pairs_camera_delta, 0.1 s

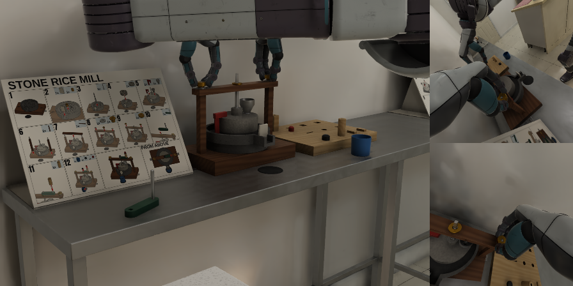R 159 -201 1541, 0 97 25, -45 -22 86, 17, tips 22 39 152, 35 74 154, 9 78 154. L -38 -167 1390, 0 97 26, -90 11 -42, 17, tips 23 -38 153, 35 -76 154, 8 -75 154. Base. Camera 419, 0 -97 -25

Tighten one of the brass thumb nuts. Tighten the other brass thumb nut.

R: position x=+0 y=-1 z=+0 rotation rx=+0.0 ry=+0.5 rz=+0.1 grip=-14 thumb thumb_x=+2 thumb_y=+4 thumb_z=-1 index index_x=-1 index_y=-2 index_z=+0 middle middle_x=+0 middle_y=-3 middle_z=-1 | L: position x=+0 y=-1 z=-1 rotation rx=+0.0 ry=+0.4 rz=+0.1 grip=-14 thumb thumb_x=-1 thumb_y=-5 thumb_z=-2 index index_x=+0 index_y=+2 index_z=-1 middle middle_x=+0 middle_y=+2 middle_z=-1 | base forward=+0 left=+0 turn_left=+0.0
